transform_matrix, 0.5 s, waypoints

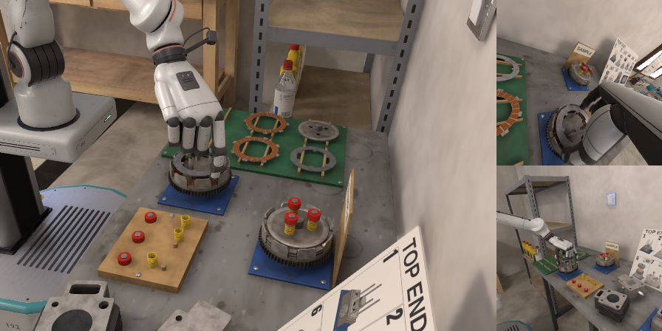R 602 -307 884, -1 -2 -100, 69 -72 1, 69, tips 22 5 176, 21 126 178, 9 64 89, -15 61 79, -31 59 72. Camera 804 -1034 1374, -11 82 -56, 98 17 5
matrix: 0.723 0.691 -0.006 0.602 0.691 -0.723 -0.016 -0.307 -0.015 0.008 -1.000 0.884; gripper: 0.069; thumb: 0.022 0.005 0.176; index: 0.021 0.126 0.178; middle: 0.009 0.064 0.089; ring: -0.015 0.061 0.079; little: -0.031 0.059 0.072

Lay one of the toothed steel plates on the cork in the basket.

matrix: 0.722 0.692 -0.004 0.602 0.692 -0.722 -0.017 -0.307 -0.015 0.009 -1.000 0.884; gripper: 0.075; thumb: 0.023 0.000 0.176; index: 0.021 0.130 0.178; middle: 0.009 0.063 0.089
